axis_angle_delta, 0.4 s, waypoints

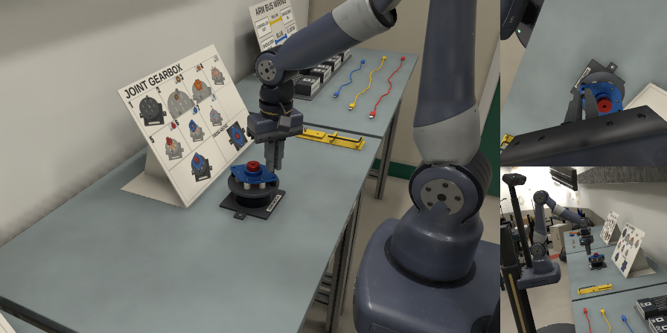R 407 -58 110, 0 0 -100, 64 77 0, 9. Base. Camera 114 700 584, 36 -78 -51, -91 -42 0

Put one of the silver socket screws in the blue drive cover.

position: -0.2 0.1 -0.6; gripper: 0.0
base: 0.0 0.1 0.0
